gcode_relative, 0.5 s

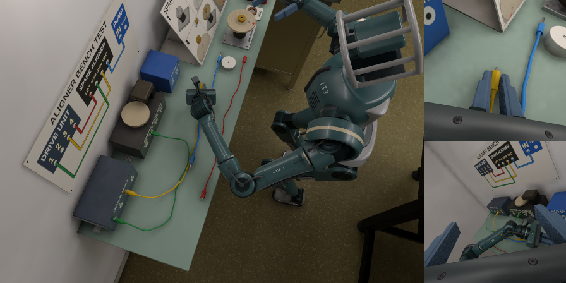R 371 -64 398, 62 77 -13, 68 -62 -39, 110. L 552 48 15, 26 -76 -60, -95 -32 0, 13. Base. Camera 312 725 1229, 10 -36 -93, -95 -30 2

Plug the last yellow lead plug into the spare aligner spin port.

T2 G91 G1 X4.3 Y37.4 Z29.0 A0.0 B-0.1 C9.7 S0.0
